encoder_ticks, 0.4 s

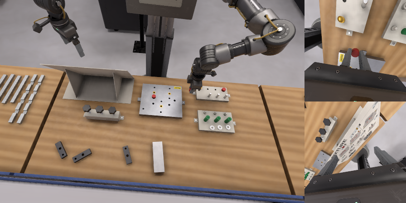R joints 134 49 -133 125 -69 18 -167, 430 -360 333, 0 0 -100, -56 -83 0, 110. L joints 84 35 -115 118 -67 -17 84, 406 241 89, 0 0 -100, 100 6 0, 23. Torso joints 880. Base. Camera 942 57 857, -48 -4 -88, -14 99 3
3572,2608,539,3465,1264,2256,144,110,3005,2447,739,3391,1290,1854,3006,23,880,0,0,2048

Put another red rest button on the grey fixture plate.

3572,2609,539,3466,1264,2256,144,110,3002,2268,772,3249,1275,1914,3057,0,881,0,0,2048
